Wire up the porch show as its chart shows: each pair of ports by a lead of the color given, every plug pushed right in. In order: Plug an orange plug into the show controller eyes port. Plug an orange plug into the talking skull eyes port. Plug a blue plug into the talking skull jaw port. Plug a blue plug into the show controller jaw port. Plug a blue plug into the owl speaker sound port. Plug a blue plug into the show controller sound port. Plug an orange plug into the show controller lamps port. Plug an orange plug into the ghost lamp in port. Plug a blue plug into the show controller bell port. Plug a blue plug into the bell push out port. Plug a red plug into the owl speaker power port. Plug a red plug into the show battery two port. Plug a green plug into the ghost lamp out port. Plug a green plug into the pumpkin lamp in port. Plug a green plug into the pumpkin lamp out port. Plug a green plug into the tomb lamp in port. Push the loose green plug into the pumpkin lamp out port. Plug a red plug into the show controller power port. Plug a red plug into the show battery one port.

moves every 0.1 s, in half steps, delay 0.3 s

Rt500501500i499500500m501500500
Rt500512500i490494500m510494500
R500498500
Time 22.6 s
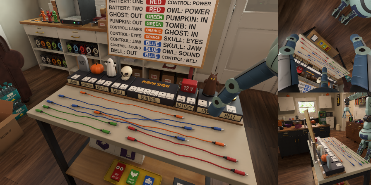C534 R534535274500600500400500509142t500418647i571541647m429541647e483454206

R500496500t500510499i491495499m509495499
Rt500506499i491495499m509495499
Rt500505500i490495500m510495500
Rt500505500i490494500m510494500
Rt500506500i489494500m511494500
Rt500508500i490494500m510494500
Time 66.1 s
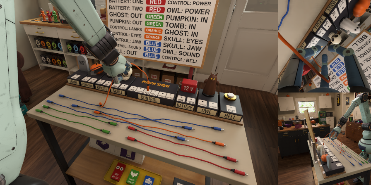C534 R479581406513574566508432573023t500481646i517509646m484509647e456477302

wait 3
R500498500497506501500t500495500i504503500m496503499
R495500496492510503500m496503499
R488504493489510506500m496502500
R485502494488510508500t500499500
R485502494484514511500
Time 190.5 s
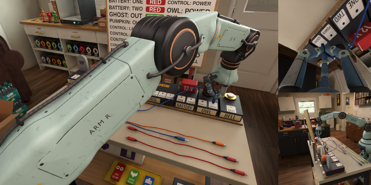C534 R580596387502598518509482598004t500490647i509505647m492505648e509523325

R502518496t500510495i488493492m514491492
R501520498i487493492m514491492
R501522498
R502526496m514491492
R500530496
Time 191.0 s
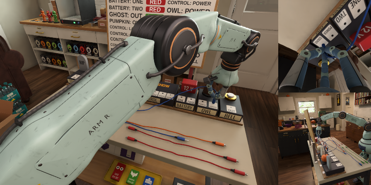C534 R580597387502598518509482598002t500492647i508504647m492505647e509523325

R499528497
hold
R501526498
hold
hold
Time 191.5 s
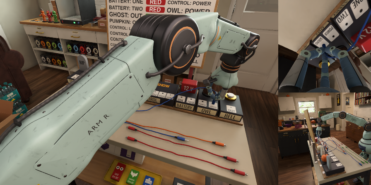C534 R580598386503598518509481598001t500492646i508505647m493506647e509523325

R501516498t500507496i489493493m512492493
R500508500t500500498i497498496m504496496
R500502500t500492500i506503499m494502499
R500494500t500489501i509505500m491504500
R501482498t500490502i509505501m490504501
R500472496t500495501i505503501m494503501
R500458496t500499500m498501500
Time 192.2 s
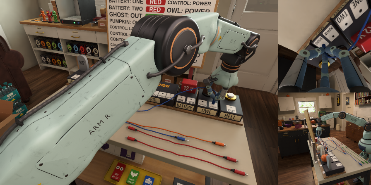C534 R580598386502598518509482598005t500490645i509505646m492506646e510523325

R496446494
R473442486
R448442479499502502500
R425442478495510507500
R410448482490520513500
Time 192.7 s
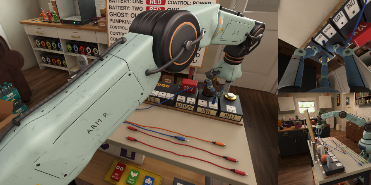C534 R580589385502598518509482598023t500481647i517510647m483510647e508520324

R394470493485530520500
R383494503480538526500
R378508510477542527500
R380516510477544527500
R379518512477544527500
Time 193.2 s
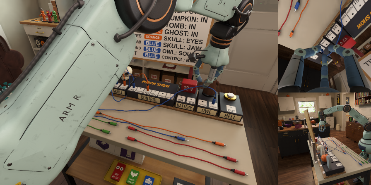C534 R558576381496599512524489596023t500481647i517510647m483510647e494501319

R381518513479542528500
R379518512478542530500
R378518510478544530500
R381518511479544528500
R380518510479544528500
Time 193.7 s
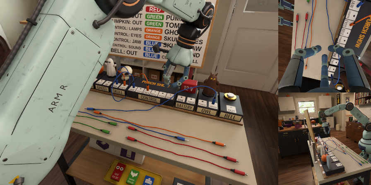C534 R525579384474597499559517579023t500481647i517510647m483510647e485497322

R380520510479544528500
R380520510479544528500
R377518511479544528500
R381520511479544528500
R389534508480542526500
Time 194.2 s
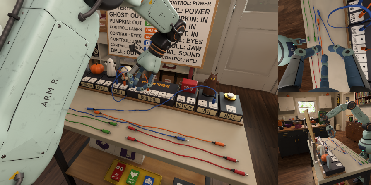C534 R491584386449586496577547543023t500481647i517510647m483510647e478495324

R400548508482540525500
R425564506486532522500
R449576502489524515500
R469574502494514508500
R478566501
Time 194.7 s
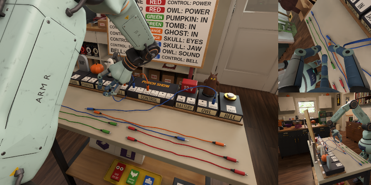C534 R460591389431572506572569502023t500481647i517510647m483510647e471494325

R482552501
R487538501
R494522499
hold
hold
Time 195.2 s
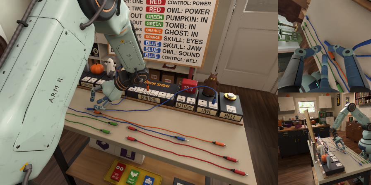C534 R450609390426567510566575490023t500481647i517510647m483510647e473501333

hold
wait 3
R497500501
R495502502500498500500
R490504502500496500500
R489504504500496500500
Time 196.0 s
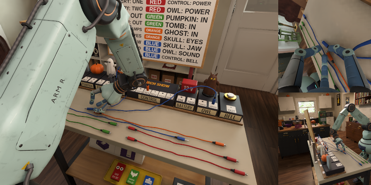C534 R449612390426567510566574491023t500481647i517510647m483510647e473502335

R489502504500496500500
R490502502500496500500
R490504502
R490504502500496500500
R490502502
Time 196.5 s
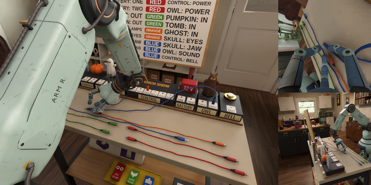C534 R447613391426567508566574493023t500481647i517510647m483510647e472503336

R490504502500496500500
R492506503
R492506503500498500500
R495506502
R496508500
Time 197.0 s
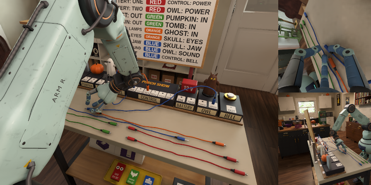C534 R444614391426567505567574495023t500481647i517510647m483510647e471504337

R497510501
R497512501
R498510499
R498510499
R500500500i500501500
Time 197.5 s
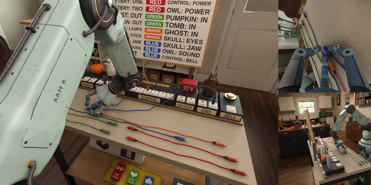C534 R443616392426567505567574495023t500481647i517510647m483510647e471506339

Ri500503501m500502501
hold
hold
hold
hold
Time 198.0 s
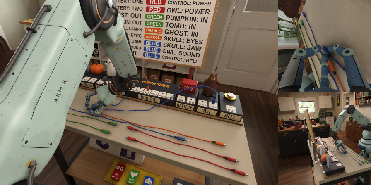C534 R443617392426567505567574495022t500481647i516509646m483509646e471506339

Rt500502500i498500500m501500500
Rt500505498i494497498m506497498
R498502499t500509496i489494495m511494495
R498504499t500514493i483490490m517490490
R500506500
R500506500t500509496i483493490m517493490
R500506500t500508495i481493488m519493488
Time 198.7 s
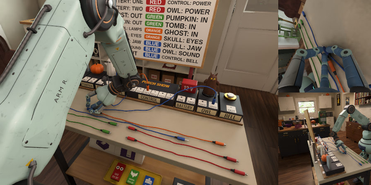C534 R443617392426567505567574495008t500488644i511505644m489505644e471506339

R500506500
Rm518494489
Ri482495489
hold
Rm518496490
hold
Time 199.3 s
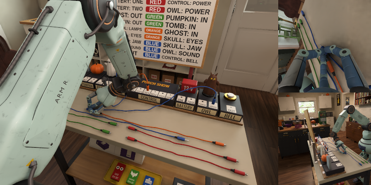C534 R443618392426567505567574495002t500494641i510501643m490501643e471507340

R502500501
R509484500
R516462498503498497500m519496489
R521442496513488486500t500507496
R526432496521478477500
R530426496526474470500
R537430496528472466500
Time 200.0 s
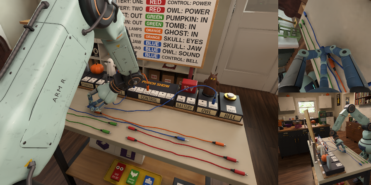C534 R445613391427568505568573498001t500494641i510501643m490502643e471505337

R548438495528472466500
R558452493528472466500
R568468490528472466500
R572482490528472466500
R575490489529472465500
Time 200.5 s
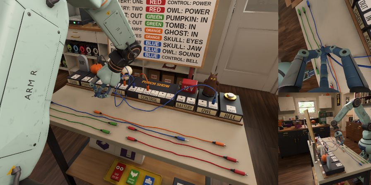C534 R457595390449585509582546533001t500494641i510501643m490502643e465489322

R577494490529472465500
R577494490528472466500
R577494488529472465500
R576494487529472465500
R576496487528472466500
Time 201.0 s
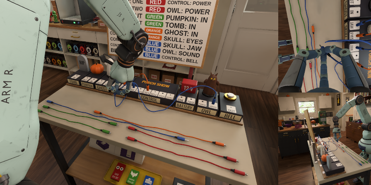C534 R478591387474594524578506562001t500494641i510501643m490502643e463482310

R577496488530472467500
R577496488531472465500
R578496486529472465500i481495488
R578496486529472465500
R579498489529472465500
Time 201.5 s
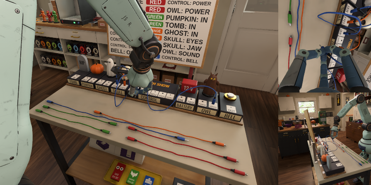C534 R499589385494589545554465577001t500494641i510501643m490502643e463479303

R578498491529472465500
R581502501527474468500
R577510514522480475500
R560522537511490485500
R539532554
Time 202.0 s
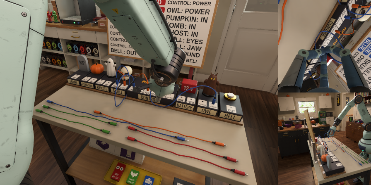C534 R521588382505574567518433572001t500494641i510501643m490502643e469480302

R521532557
R512528551
R506522540
R505516528
R502506516
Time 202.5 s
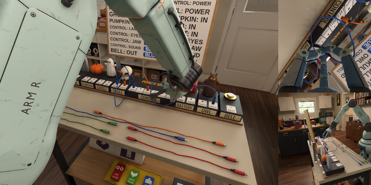C534 R534595393507569572507427569001t500494641i510501643m490502643e481488311

hold
hold
hold
hold
hold
hold
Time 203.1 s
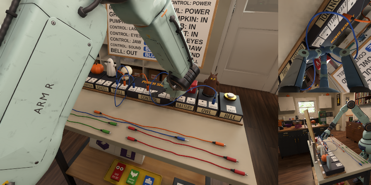C534 R535598399507569572506427568001t500494641i510501643m490502643e484492315

R500502500
R500502504
R500504509498500504500
R500504511
R500506509498500504500
R501506507498500504500
R503506508
R505506509
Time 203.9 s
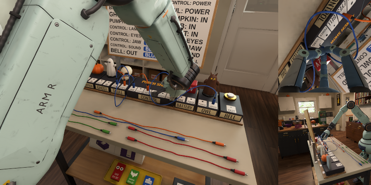C534 R535598400506569572508428569001t500494641i510501643m490502643e484493316

R504508506
R502508501
R500506500
R499506497
R499508497
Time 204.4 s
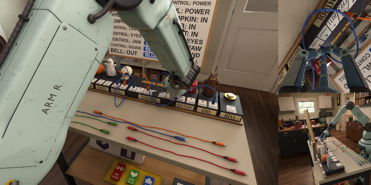C534 R536600402505570571509429569001t500494641i510501643m490502643e486495318

R500510500
R500512500
R500512500
R500510500
hold
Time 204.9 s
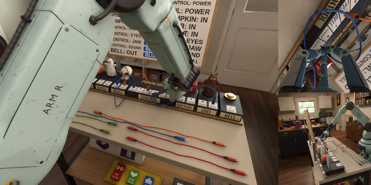C534 R536601402505570572509428569001t500495641i510502643m490503643e486496318

R500500500500500500500m518493489
Ri481493488m518491488
hold
R500500500m518492488
hold
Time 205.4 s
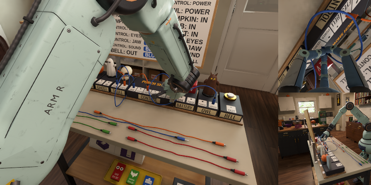C534 R536602402505569572509428569001t500496641i510502644m490504644e487496319

hold
Rt500503498i489496494m510496494
R500498500t500501500i499500500m501500500
R500496500t500498500i502501500m498501500
R499496502497500501500
R498492504486500502500
R498488504473498501500t500499500
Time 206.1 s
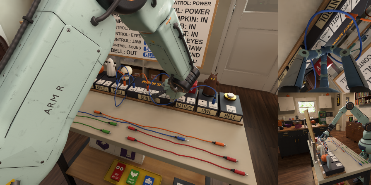C534 R536602402505570572509428569003t500494641i511502644m489503644e487496319

R499484506467498501500
R502484505465500500500
R502486505465500500500
R500486504464500502500t500496502i501502501m499502501
R502488505464500502500t500493504i502504502m498503502
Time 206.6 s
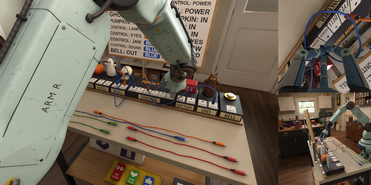C534 R535599402503582556509443582006t500493641i512503644m488504644e484495319

R503490508465500500500t500492504i503505502m497504502
R502492510469500502500t500494503i502504502m497503502
R503494512473500501500i502502501
R501498507483500499500t500498501i501501501m499501501
hold
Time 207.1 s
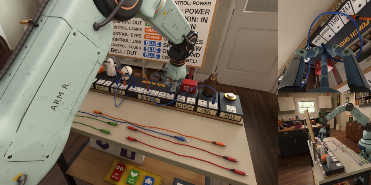C534 R536596403502596527509473596015t500485645i514507645m486507645e484499325

hold
R500500500
hold
hold
hold
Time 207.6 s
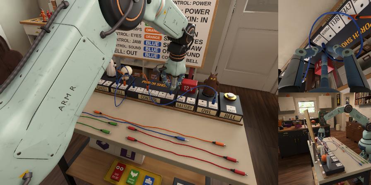C534 R536596404502598517509483598020t500482646i516509647m484509647e485504329

R497500501
R495502502t500504500i496498500m504498500
hold
R500502500t500505500i495498500m505498500
R501504498t500504500i495497500m505497500
Rt500504500i495497500m505497500
R501502498t500504500i495497500m505497500
R501504498t500504500i495497499m505497499
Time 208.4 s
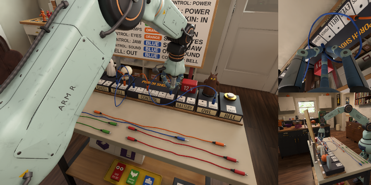C534 R536596405502598517509483598011t500487646i512507647m488507647e485504329

R501508498t500502499i496498498m504498498
R503512499t500506497i491495495m509495495
R502516496t500509495i487492492m513492492
R502518496t500510495m513492492
R502522496
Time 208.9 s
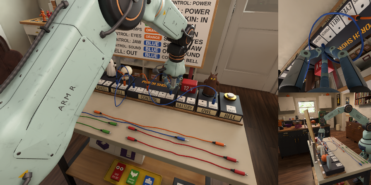C534 R536596404502598518509482598003t500491647i508505648m492505648e485504329

R501524498t500509496
R499526497
R500526496
R500524496
hold
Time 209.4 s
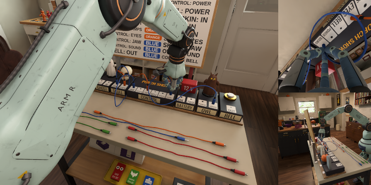C534 R536598404502598518509482598002t500492646i508505647m493505647e485504329

hold
R501514498t500506497i489493493m511492494
R500506500t500499499i497497496m503496497
R500502500t500491501i505502499m494501500
R500496500t500489501i508504500m491504500
R500488491t500490501i509505501m490504501
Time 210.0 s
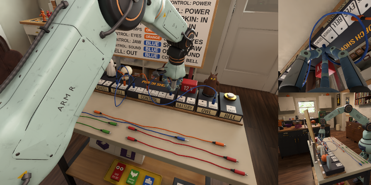C534 R536599403502598518509482598002t500493646i508505647m493506647e485504329

R499482482t500496500i506503500m494503500
R497480466i502501500m498501500
R497476453
R495466441
R495456437
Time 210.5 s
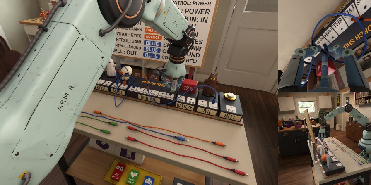C534 R536596401502598517509482598022t500481647i517510647m483510647e485502328

R498450440497500501500
R504450445494494499500
R514460449484482491500
R520476450476470485500
R528490451470464483500
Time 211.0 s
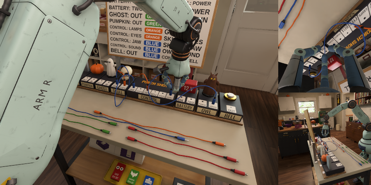C534 R535586386502598518509482598023t500481646i517510646m483510646e479491317

R534502452469462482500
R537510455471464481500
R539516456471462481500
R539518456469462480500
R540518459469464480500
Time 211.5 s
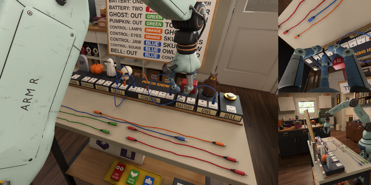C534 R541580372512599499482503598023t500481646i517510646m483510646e477488313

R540518459471464481500
R539518456471462481500
R536524457471462481500
R535532461472462479500
R530542467472462479500
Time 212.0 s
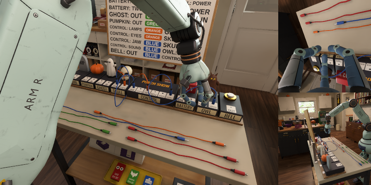C534 R552585359532593480453534581023t500481646i517510646m483510646e478489315

R523552473471462481500
R513560481471462481500
R505566489471464481500
R502564495480472485500
R502558496489482491500
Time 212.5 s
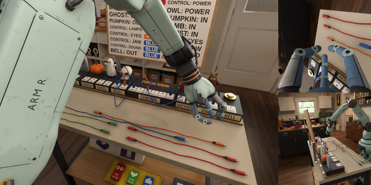C534 R561594348555579473437561549023t500481646i517510646m483510646e479491316

R502550496493490495500
R502538496
R501520498
R501506498
hold
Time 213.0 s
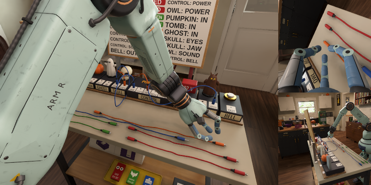C534 R563609346570567475437574523023t500481646i517510646m483510646e483498324

hold
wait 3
R503500499
R505502498
R508502497
R510502498
